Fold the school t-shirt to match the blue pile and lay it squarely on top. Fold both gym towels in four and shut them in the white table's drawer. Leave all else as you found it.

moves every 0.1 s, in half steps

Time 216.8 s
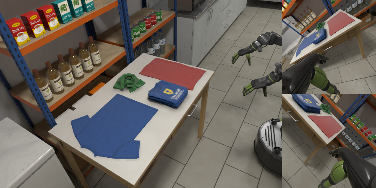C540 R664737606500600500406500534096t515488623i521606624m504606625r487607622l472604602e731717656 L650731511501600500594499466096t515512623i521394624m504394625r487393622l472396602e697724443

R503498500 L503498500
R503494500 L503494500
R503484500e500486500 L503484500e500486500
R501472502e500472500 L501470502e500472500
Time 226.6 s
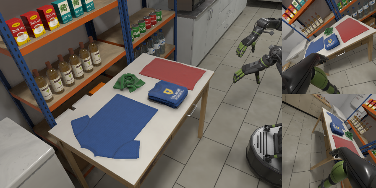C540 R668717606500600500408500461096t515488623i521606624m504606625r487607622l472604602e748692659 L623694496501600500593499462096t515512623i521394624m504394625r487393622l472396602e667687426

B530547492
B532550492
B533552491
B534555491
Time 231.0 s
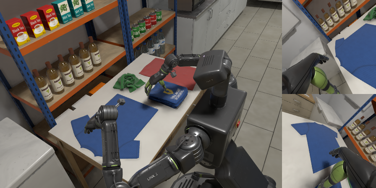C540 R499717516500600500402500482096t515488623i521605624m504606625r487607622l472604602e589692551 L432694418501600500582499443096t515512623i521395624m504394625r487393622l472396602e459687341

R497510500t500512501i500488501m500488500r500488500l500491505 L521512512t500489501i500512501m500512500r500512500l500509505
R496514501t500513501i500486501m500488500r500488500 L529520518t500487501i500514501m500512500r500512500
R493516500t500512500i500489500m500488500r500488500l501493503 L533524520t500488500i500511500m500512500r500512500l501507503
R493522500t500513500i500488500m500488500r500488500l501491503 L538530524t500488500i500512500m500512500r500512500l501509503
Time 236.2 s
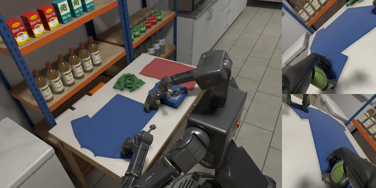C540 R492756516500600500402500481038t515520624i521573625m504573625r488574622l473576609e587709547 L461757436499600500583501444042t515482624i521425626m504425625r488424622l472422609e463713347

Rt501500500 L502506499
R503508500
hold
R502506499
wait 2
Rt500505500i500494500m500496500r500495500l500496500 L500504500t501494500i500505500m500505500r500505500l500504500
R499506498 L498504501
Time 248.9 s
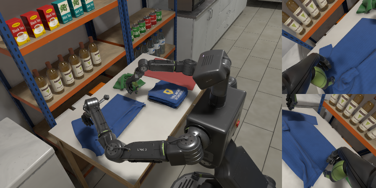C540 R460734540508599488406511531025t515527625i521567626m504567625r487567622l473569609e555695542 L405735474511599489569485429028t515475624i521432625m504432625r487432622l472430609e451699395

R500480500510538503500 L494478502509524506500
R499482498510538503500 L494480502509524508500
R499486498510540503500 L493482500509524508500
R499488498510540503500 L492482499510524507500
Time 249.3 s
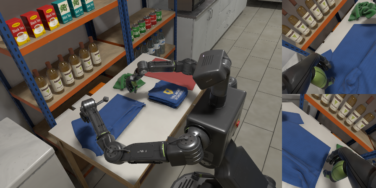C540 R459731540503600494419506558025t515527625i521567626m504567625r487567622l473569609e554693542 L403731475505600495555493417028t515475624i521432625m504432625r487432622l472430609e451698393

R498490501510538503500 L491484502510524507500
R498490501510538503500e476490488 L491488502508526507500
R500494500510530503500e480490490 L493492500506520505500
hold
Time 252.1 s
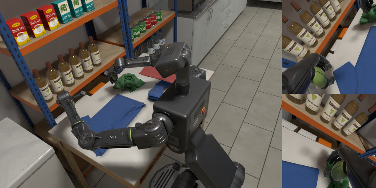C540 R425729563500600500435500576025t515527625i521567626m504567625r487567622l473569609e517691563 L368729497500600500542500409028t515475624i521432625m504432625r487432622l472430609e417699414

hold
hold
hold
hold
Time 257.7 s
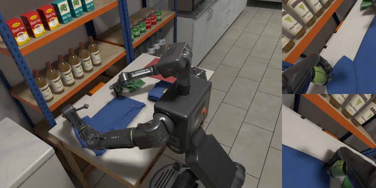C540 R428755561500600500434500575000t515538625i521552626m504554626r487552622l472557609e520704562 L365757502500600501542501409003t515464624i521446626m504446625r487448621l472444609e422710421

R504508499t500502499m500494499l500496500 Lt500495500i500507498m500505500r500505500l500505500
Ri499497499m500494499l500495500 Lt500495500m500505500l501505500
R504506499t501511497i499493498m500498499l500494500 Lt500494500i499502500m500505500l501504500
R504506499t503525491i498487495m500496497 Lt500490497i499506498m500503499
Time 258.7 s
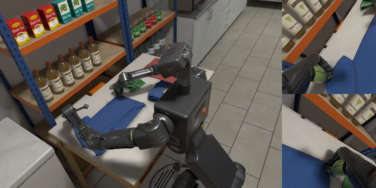C540 R428756561500600500434500576000t514540625i521552626m504551625r487547622l472549609e520704562 L365757501500600501542501409000t515461625i521449626m506451626r487453621l473451609e422710421

hold
R503504500 L504504495
R506496498t505536481 L511488492
R509490496501502502500 L518470487
R511482494 L521454484501500502500
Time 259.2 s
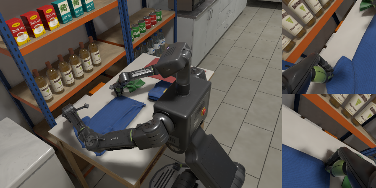C540 R429755561500600500435500576000t514541625i521553626m504550625r487547622l472549609e521704562 L366754500500600500542500409000t515461625i522449626m506451626r487453621l473451609e421710417

R512478493501500502500 L525448484
R513476490502500503500 L527450482501502502500
R513478490502500503500 L528452481502502503500
R514478492502500503500 L531454482502500503500
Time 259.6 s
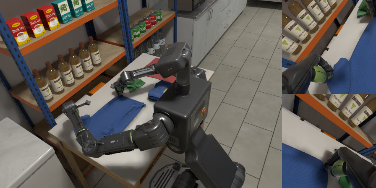C540 R431751559498600502435498576000t513543624i521552626m504551625r487547622l472549609e523703564 L371744496498600502541502409000t515461625i522449626m506451626r487453621l473451609e420709409

R514478492502500503500 L534456479502500503500
R516480491502500503500 L536458478502500503500
R517482490504500505500 L538460477502500503500
R519484488502500506500 L539462476504500505500
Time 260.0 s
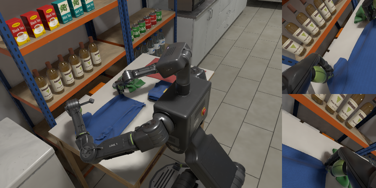C540 R434747557495600504435494576000t513543624i521552626m504551625r487547622l472549609e525702565 L379735492495600504542505409000t515461625i522449626m506451626r487453621l473451609e419708401

R517486490501500504500 L535470476
R511492494501500502500 L522484486501500502500
hold
hold
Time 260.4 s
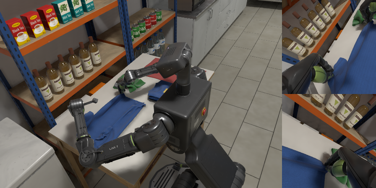C540 R436745556493600505435492576000t513543624i522552626m504551625r487547622l472549609e527702566 L383732489493600505542508409000t515461625i522449626m506451626r487453621l473451609e420708396

hold
hold
hold
R502496499 L503496500
hold
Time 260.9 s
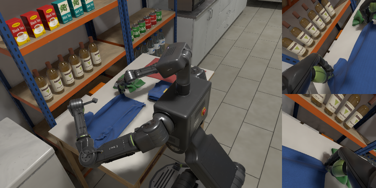C540 R436745556493600505435492576000t513543624i522552626m504551625r487547622l472549609e527702566 L383732489493600505542507409000t515461625i522449626m506451626r487453621l473451609e420708396

L500496500
hold
hold
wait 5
R510490493502498503500 L520486490502500503500
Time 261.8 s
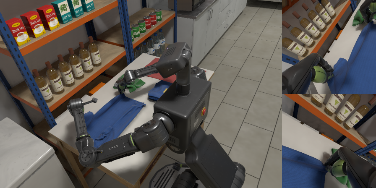C540 R436745556493600505435492576000t513543624i522552626m504551625r487547622l472549609e527702566 L383731489493600505542507409000t515461625i522449626m506451626r487453621l473451609e420708396

R516484488504498505500 L536474481504500505500e502490469
R520484487504498505500 L542474476504500505500
R519490488504500505500 L541482474504500505500
R519496488504500505500 L541494474504500505500
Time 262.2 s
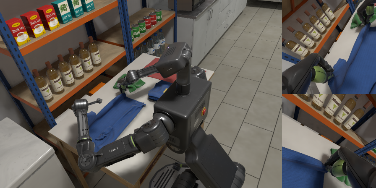C540 R439742554490599507435488575000t513543624i521552626m504551625r487547622l472549609e530701567 L391727484490599508541511410000t515461625i522448626m506451626r487453621l473451609e421707388

R519498488504500505500 L539500476504500505500
R519500488504500505500e511500504 L539506476502500506500
R517502490504500505500e511500504 L541510474502500506500
R517504490504500505500e508504501 L539514476504500505500
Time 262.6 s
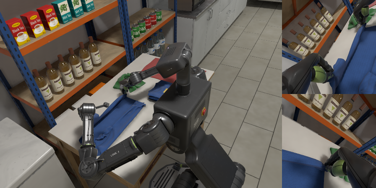C540 R442743551486599510435483574000t513543624i521552626m504551625r487547622l472549609e533702568 L399729479485598510541515410000t515461625i522448626m506451626r487453621l473451609e423708380

R518508487504500505500e511508502 L538520477504500505500
R517510490502500506500 L536526478504500505500
R516510491504500505500 L534528479
R516512491502500503500 L533532480502500503500
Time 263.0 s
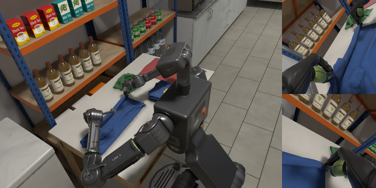C540 R446745549482598512436479574000t513543624i521552626m504551625r487547622l472549609e535704568 L406734474482598513540519411000t515461625i522448626m506451626r487453621l473451609e427709372

R514514492502500503500 L530536483502500503500
R514514492502500503500 L528538484502502503500
R511514492502500503500 L525538484501502504500
R510514493 L522540486
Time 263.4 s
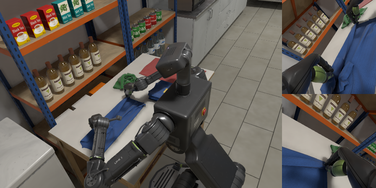C540 R448748547480597514437476574000t513543624i521552626m504551625r487547622l472549609e537706568 L411742471479597515539522411000t515461625i522448626m506451626r487453621l473451609e431711366

R511516494501500502500 L519540488501500502500
R509516496501500502500 L517540490
R508514497 L514536492
L509520496
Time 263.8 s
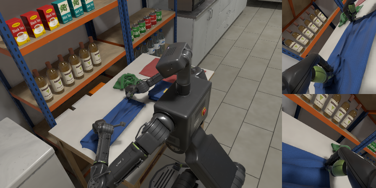C540 R449752546479597515437475573000t513543624i521552626m504551625r487547622l472549609e538708567 L415751468479597515539522411000t515461625i522448626m506451626r487453621l473451609e435714363

hold
hold
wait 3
L500500500
hold
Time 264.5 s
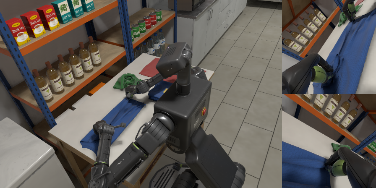C540 R449752546479597515437475574000t513543624i521552626m504551625r487547622l472549609e538708567 L415752468479597515539522411000t515461625i522448626m506451626r487453621l473451609e435714363

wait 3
Rt506529485i498481491m500493496r500501500l500502501 Lt504468484i498519491m499508495r500498500l499499500
Rt504512494i499494497m500502498r500507500l499508501 Lt502485493i499503499m499498498r500492501l499494500
Rt502491500i500510500m500511500r499517500l499514501 Lt500505499i500490500m499490499r499480502l500486501
Rt502483501i500514500m500515501r500515500l500515500 Lt500513500i500486500m500486500r500485500l500482500
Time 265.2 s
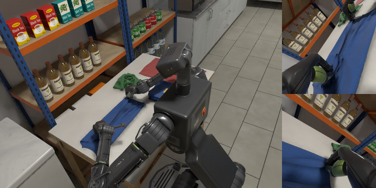C540 R449752546479597515437475574000t513543623i521554626m504555624r487554622l471556610e538708567 L415752468479597515539522411000t515459623i521445627m505447625r487445622l472445609e435714363

Rt502480501i500515499m500515500r501509499 Lt500517501i500484499m499485500r501491499l500489500
Rt501486501m500508500r501507500l501506499 Lt500512501i500490499r501495499l501493499
Rt500496500i500503499m500502500l501505499 Lt500504500i500497499r500496500l500496500
hold
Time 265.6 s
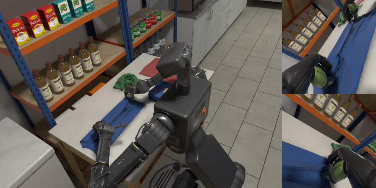C540 R449752546479597515437475574029t515525624i521568625m504568625r488566622l472567609e538708567 L415752468479597515539522411027t515474624i521432625m504432625r488434622l473432609e435714363

Ri500499500 Lm500500501l500498500
R503498498 L503496498
R503496498
L504494499
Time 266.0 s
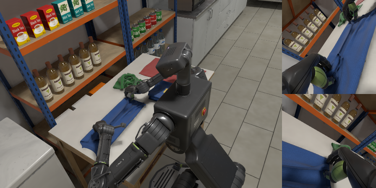C540 R450752546479597514437475574026t515526624i521567625m504567625r488568622l472570609e538709567 L415752468479597515539522411027t515474624i521432625m504432626r487432622l473430609e435714362

R504494499 L504494499
R504492499 L504492499
R506490498 L505490496
R506488498 L506488495
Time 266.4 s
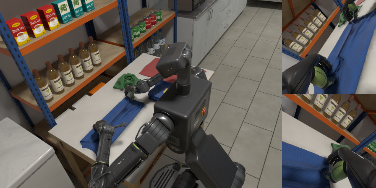C540 R450751546479597514437475573026t515526624i521567625m504567625r488568622l472570609e538708567 L416751468479597515539522411027t515474624i521432625m504432626r487432622l473430609e435713362

R508484497 L506484495
R508480497500498500500 L506482498
R508474497498492497500 L506476501499502498500
R509466496496488495500e508470511 L504466505496504495500
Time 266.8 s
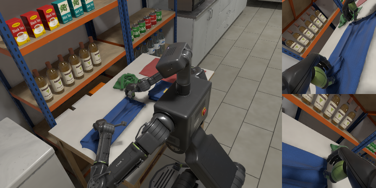C540 R451747545480597514435476572026t515526624i521567625m504567625r488568622l472570609e539706568 L417747467480597515539522410027t515474624i521432625m504432626r487432622l473430609e434712362

R509456496495486494500 L500456507495506494500
R512450499496484491500 L501452512495506494500
R512450496496484491500 L502452513495506494500
R513458498495484494500 L504456515497506492500
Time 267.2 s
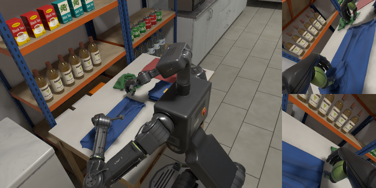C540 R454738544484598509426482565026t515526624i521567625m504567625r488568622l472570609e542699571 L417738469485598512536517408027t515474624i521432625m504432626r487432622l473430609e430709366

R515468496495482494500 L503462518495508494500
R518478497498476494500 L504472522494510495500
R520486497500470493500 L508480531494512495500e478496541
R523490498500466493500 L514484542496514495500
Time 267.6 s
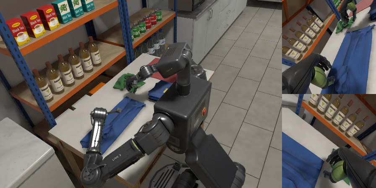C540 R457733544488599504415487551026t515526624i521567625m504567625r488568622l472570609e548695573 L418732474490599509530512405027t515474624i521432625m504432626r487432622l473430609e426708374

R525492496498464494500 L517484555496514495500
R529494496499464496500 L521486564495514496500
R532492496501464494500 L524484572495514496500
R533494498500464493500 L528486577495514496500
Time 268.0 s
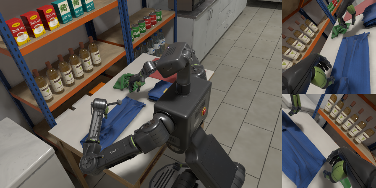C540 R463732543492600502404491526026t515526624i521567625m504567625r488568622l472570609e558692573 L422729488494600506519507402027t515474624i521432625m504432626r487432622l473430609e421709390

R532494496500464493500 L530488580495514496500
R532494496500464493500 L531490582495516496500
R529496496500464493500 L531492582496514498500
R526496495498464494500 L532492579498514497500
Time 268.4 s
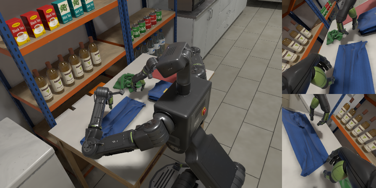C540 R470731542497600500400497500026t515526624i521567625m504567625r488568622l472570609e566690573 L428728506497600502509502400027t515474624i521432625m504432626r487432622l473430609e420708411

R525496494499466496500 L533494573498514497500
R524496495500470497500 L532496566498514497500
R521498494500476497500 L533498563499512498500
R521498494499482498500 L531500562500512500500
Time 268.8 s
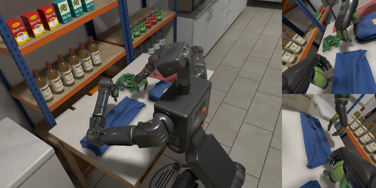C540 R475731542500600500403499478026t515526624i521567625m504567625r488568622l472570609e570689573 L435727521500600500498500400027t515474624i521432625m504432626r487432622l473430609e422707427

R520498493500484500500 L533502560501512502500
R520500493500484500500 L534502562501512502500
R520500493500484500500 L534502562503512500500
R518500494500484500500 L534504562502512499500
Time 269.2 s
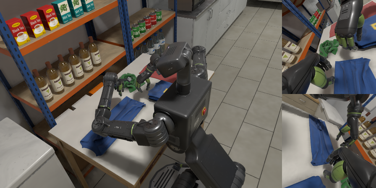C540 R479731541499600500406499466026t515526624i521567625m504567625r488568622l472570609e574688572 L443728535499600500489500401027t515474624i521432625m504432626r487432622l473430609e428705441

R516502495500484500500 L534506562500512500500
R516502495500484500500 L536508561501512502500
R516502495500484500500 L539510561503512500500e534480555
R515504494500484500500e509494498 L539510561503510500500e531466552
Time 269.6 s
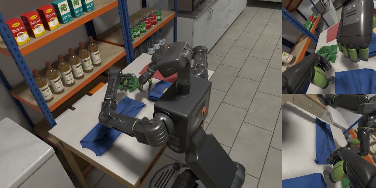C540 R482732540499600500411499455026t515526624i521567625m504567625r488568622l472570609e576688571 L450730549500600500480500402027t515474624i521432625m504432626r487432622l473430609e435702453

R514504495500484500500 L539510561501510502500e535456554
R514502495500484500500 L539512561500512500500e545456553
R511502494500488500500 L531510547502510499500e541468544
R505500496500494500500 L516502521
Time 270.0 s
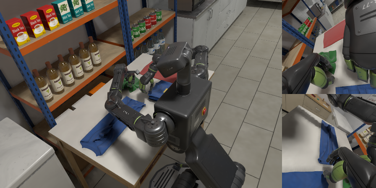C540 R485733540499600499416499445026t515526624i521567625m504567625r488568622l472570609e578687571 L458733562500600499472499404027t515474624i521432625m504432626r487432622l473430609e444693464

hold
hold
hold
hold
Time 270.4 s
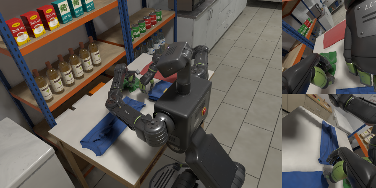C540 R485733539499600499417499445026t515526624i521567625m504567625r488568622l472570609e577687571 L458733562500600500472500404027t515474624i521432625m504432626r487432622l473430609e444693464

B500500501
B500500511
B500500527
B500500540
